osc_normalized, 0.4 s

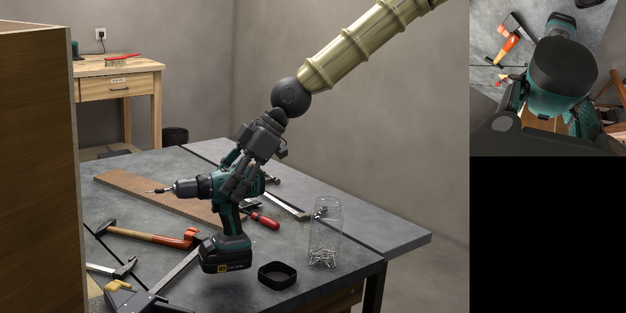R 950 -436 1111, 57 -9 -82, 18 98 1, 60. Camera 1411 516 1551, -42 -84 -33, -90 44 4

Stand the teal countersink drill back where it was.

[0.247, 0.300, -0.035, 0.000, -0.003, -0.017, 0.08]
